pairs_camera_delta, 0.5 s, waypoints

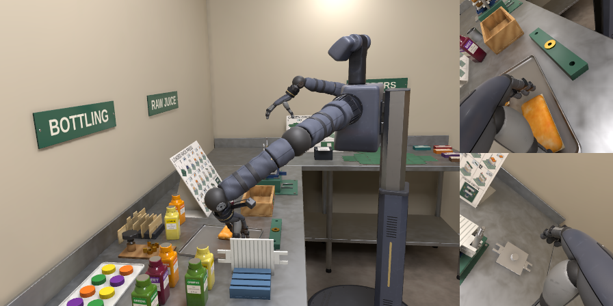R 285 -199 2042, 4 98 21, -98 0 20, 96, tips 15 -24 116, 21 118 117, 4 119 118, -12 119 114, -28 115 94. L 39 306 1220, 18 97 17, -30 21 -93, 96, tips 15 14 122, 21 -108 123, 4 -108 124, -12 -109 120, -28 -105 102. Base. Camera 1414, -5 -98 -21

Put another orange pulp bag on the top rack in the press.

R: position x=+0 y=+0 z=+0 index index_x=+0 index_y=+0 index_z=+0 middle middle_x=+0 middle_y=+1 middle_z=-1 ring ring_x=+0 ring_y=+1 ring_z=+0 little little_x=+0 little_y=+0 little_z=+0 | L: position x=+1 y=+15 z=+3 rotation rx=-0.1 ry=+0.3 rz=+0.5 thumb thumb_x=+0 thumb_y=+0 thumb_z=+0 index index_x=+0 index_y=+0 index_z=-1 middle middle_x=+0 middle_y=+0 middle_z=+0 ring ring_x=+0 ring_y=-1 ring_z=+0 little little_x=+0 little_y=-1 little_z=-1 | base forward=+0 left=+0 turn_left=+0.0
